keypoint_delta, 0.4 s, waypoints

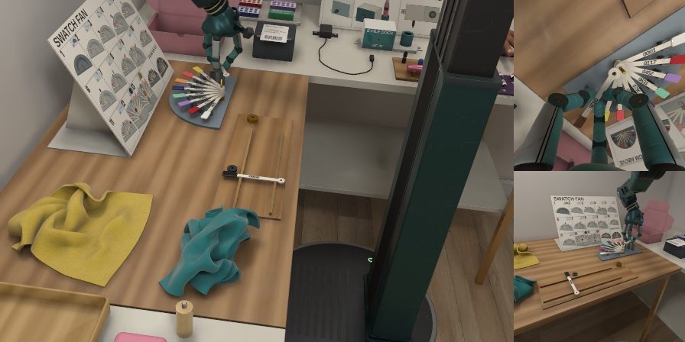R -52 687 1372, 0 100 0, -94 0 -33, 12, tips 0 -15 152, 12 7 152, -12 7 152. Base. Camera 766, 4 60 80, 100 -7 0

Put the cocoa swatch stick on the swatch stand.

R489503489489499496512499504t500505498i499496499m501496499 B500500501
